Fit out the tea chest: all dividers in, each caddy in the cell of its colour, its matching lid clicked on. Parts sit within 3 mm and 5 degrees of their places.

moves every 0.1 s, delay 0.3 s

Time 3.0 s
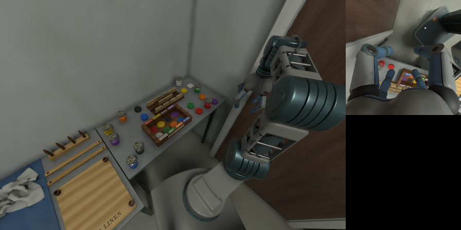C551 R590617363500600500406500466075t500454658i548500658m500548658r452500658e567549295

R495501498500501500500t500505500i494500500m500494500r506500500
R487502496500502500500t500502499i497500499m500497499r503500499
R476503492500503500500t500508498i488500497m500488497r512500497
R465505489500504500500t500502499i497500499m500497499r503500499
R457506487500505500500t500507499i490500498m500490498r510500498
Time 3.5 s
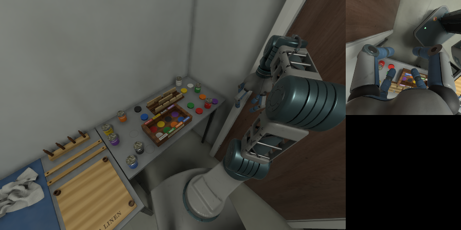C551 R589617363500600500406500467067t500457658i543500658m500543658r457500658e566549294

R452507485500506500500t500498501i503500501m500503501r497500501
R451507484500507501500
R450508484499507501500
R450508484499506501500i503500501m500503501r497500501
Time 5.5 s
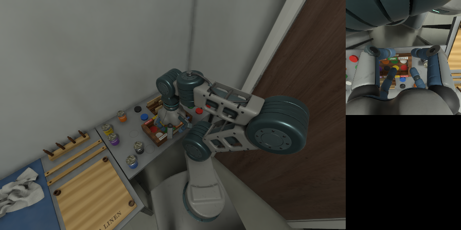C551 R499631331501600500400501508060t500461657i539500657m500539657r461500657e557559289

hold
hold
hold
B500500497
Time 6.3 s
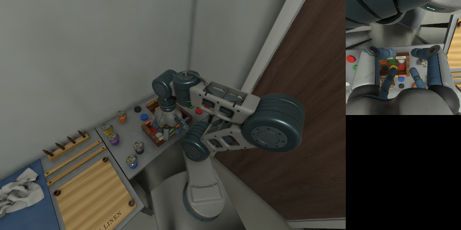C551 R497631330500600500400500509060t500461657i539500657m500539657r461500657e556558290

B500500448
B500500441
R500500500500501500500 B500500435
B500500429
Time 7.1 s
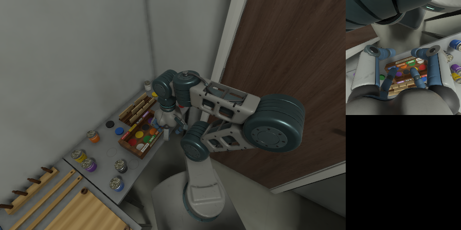C551 R497631330500600500400500510060t500461657i539500657m500539657r461500657e555558290

B500500421
B500500424
B500500428
B500500434
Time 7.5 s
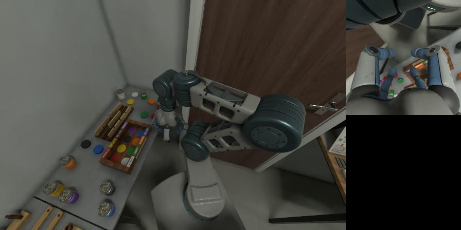C551 R497631331500600500400500510060t500461657i539500657m500539657r461500657e555558290

B500500440
B500500448
R499500499 B500500457
B500500467
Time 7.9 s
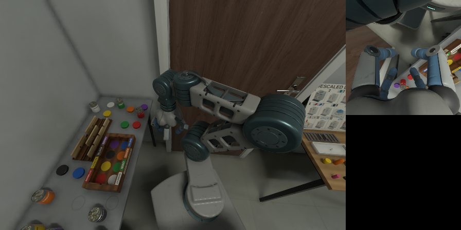C551 R497631331500600500400500510060t500461657i539500657m500539657r461500657e555558290

B500500477
B500500488
R499500500500499500500 B501500498
B503500508
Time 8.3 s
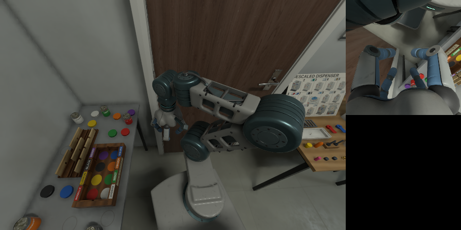C551 R497631330500600500400500510060t500461657i539500657m500539657r461500657e556558290

B506500519
R500500500 B510500529
B514500538
B517501546
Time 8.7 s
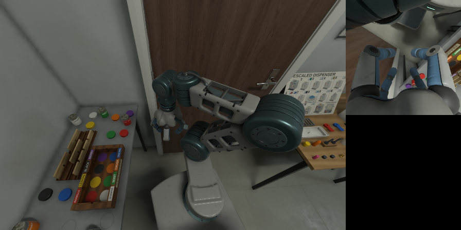C551 R497631330500600500400500509060t500461657i539500657m500539657r461500657e556558290

B519501555
R499500500 B522501561
B524502566
B526502571
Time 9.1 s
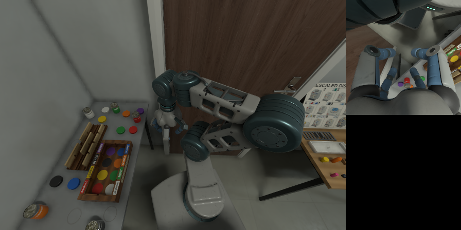C551 R497631330500600500400500509060t500461657i539500657m500539657r461500657e557558288

B528502575
B529502577
R500500500 B530502580
B530502581
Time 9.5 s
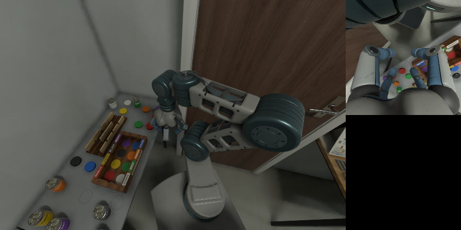C551 R496631330500600500400500509060t500461657i539500657m500539657r461500657e557558288

B529502580
B528502578
B528502575
B526502571
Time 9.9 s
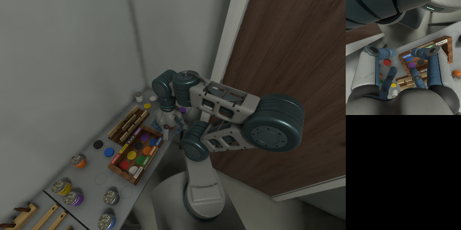C551 R496631330500600500400500509060t500461657i539500657m500539657r461500657e557558288

B524502565
B522502558
B519502551
B516501543
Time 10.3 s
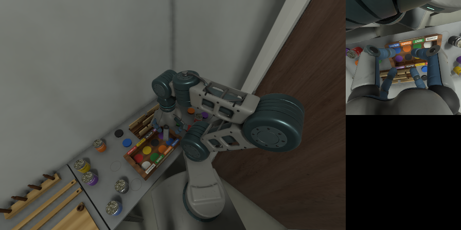C551 R497631330500600500400500509060t500461657i539500657m500539657r461500657e557558288

B513501534
B510501525
B506501517
R501500500
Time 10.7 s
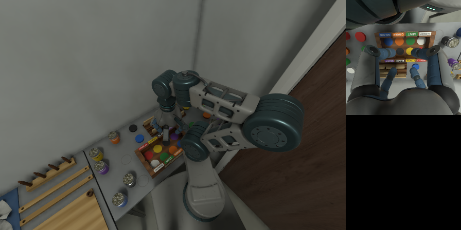C551 R496631330500600500400500509060t500461657i539500657m500539657r461500657e557558289

hold
hold
hold
R500500506 B500500500
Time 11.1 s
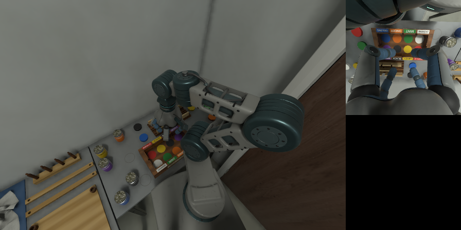C551 R497631330500600500400500509060t500461657i539500657m500539657r461500657e556558290

R502501513t500503500i497500500m500497500r503500500
R503505524500501500500t500504499i492500498m500492498r508500498
R504508533t500504500i496500500m500496500r504500500
R505510542500501500500t500504500i496500500m500496500r504500500
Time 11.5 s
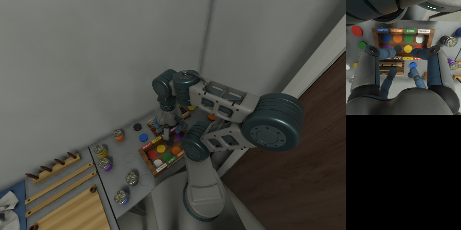C551 R497631332500600500400500509060t500461657i539500657m500539657r461500657e555558290

R506511548501501500500t500503501i497500501m500497501r503500501
R506512550501502500500t500503501i496500501m500496501r504500501
R506512550t500504500i496500500m500496500r504500500
R507512550501501500500t500503499i496500499m500496499r504500499
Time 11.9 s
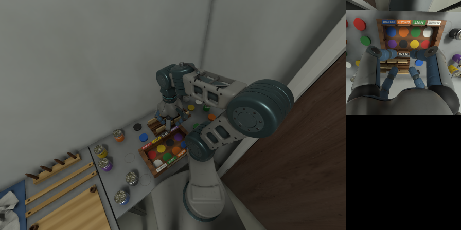C551 R498634347500600499400500510049t500466657i534500657m500534657r466500657e547552294

R506512549502501500500t500508497i488500495m500488495r512500495
R505513543502501500500t500502500i496500499m500496499r504500499
R504513536501501500500t500505499i492500498m500492498r508500498
R503512524501501500500t500496501i505500502m500505502r495500502
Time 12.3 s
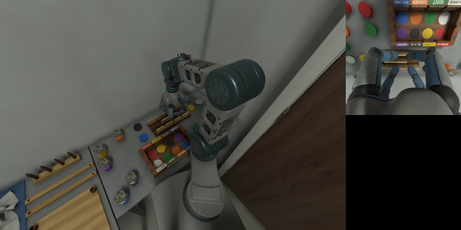C551 R500640367500600499401500512041t500470657i529500657m500529657r471500657e536549308

R502511514t500498501
R501508505r494500502
R500505502i504500501m500504501
Ri502500501m500502501r498500501
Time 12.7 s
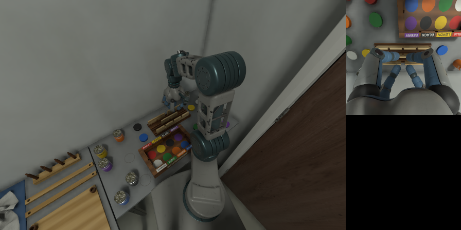C551 R502645380500600499401500513033t500472656i524500656m500524656r476500656e531550321

hold
hold
R498508500
R497517500
R498529501
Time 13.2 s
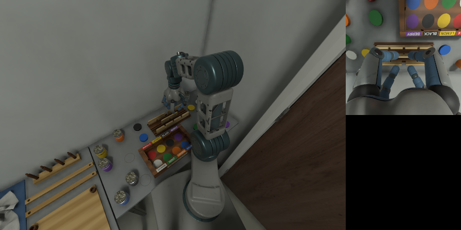C551 R502647381500600500401500513040t500471657i530500657m500529657r471500657e530550323

R500539500
R500544500
R500544500r501500500
R500538500t500503499i494500498m500494498r506500498
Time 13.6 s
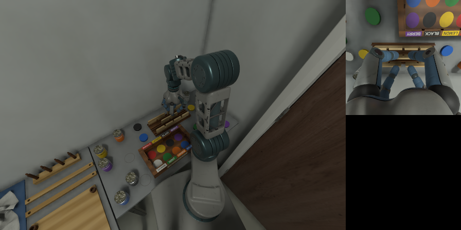C551 R501653381500600500401500513040t500471657i530500657m500530657r471500657e528551326

R501531500t500504500i495500500m500495500r505500500
R500522500t500504500
R500514499t500503501i497500501m500497501r503500501
R500507499t500504500i496500500m500496500r504500500
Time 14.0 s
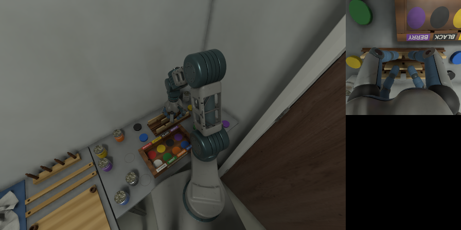C551 R501671381500600499401500513039t500471657i529500657m500529657r472500657e523555336

R500504500t500505500i495500500m500495500r505500500
Rt500505500i495500500m500495500r505500500
Rt500505500i495500500m500495500r505500500
Rt500505500i495500500m500495500r505500500
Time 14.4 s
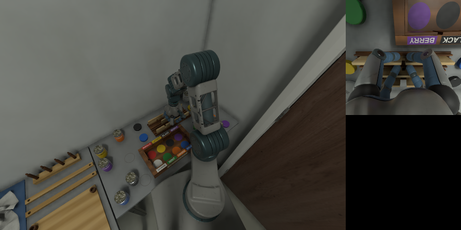C551 R501678381500600500401500513029t500476658i524500657m500524657r477500657e521558340

Rt500505500i495500500m500495500r505500500
Rt500501500i498500500m500495500r501500500
Rt500504498i494500497m500494497r506500497
Rt500508495i487500493m500488493r513500493
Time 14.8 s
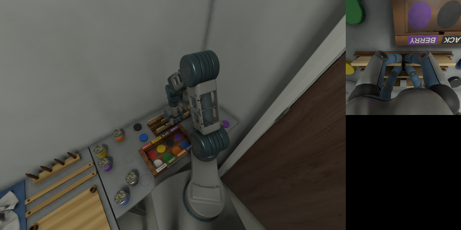C551 R501679381500600500401500513017t500482658i518500658m500518657r482500658e521558340

R500496500t500512493i482500489m500483489r519500489
R500488500i483500490r517500490
R500478497t500510495i484500491m500484491
R499470491r516500491
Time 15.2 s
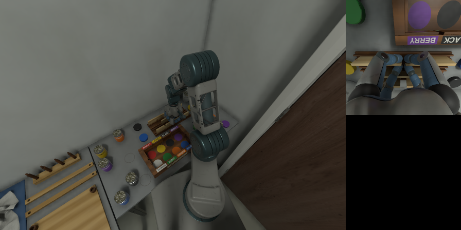C551 R501679381500600500401500513012t500484657i516500657m500516657r484500657e521558340

R497468479
R495472465499499501500
R494479453
R493485447499499501500
